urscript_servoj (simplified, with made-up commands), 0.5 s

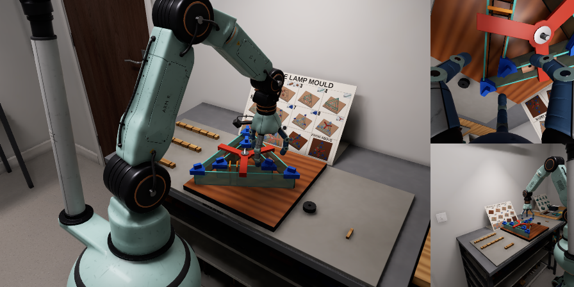R joints 11 16 112 2 45 -22, 427 -82 143, 1 0 -100, 98 18 1, 101, tips 0 -63 147, 50 29 147, -49 28 147. Torso joints 291. Base. Camera -403 -551 756, 66 54 -52, 61 -79 -5
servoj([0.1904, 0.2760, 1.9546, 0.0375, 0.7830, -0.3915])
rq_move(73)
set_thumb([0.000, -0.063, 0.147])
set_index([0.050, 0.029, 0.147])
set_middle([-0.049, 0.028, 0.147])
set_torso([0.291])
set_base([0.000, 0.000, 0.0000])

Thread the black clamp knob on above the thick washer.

servoj([0.4541, 0.3238, 1.8984, 0.0722, 0.8089, -1.6163])
rq_move(140)
set_thumb([0.000, -0.047, 0.146])
set_index([0.031, 0.017, 0.147])
set_middle([-0.030, 0.017, 0.147])
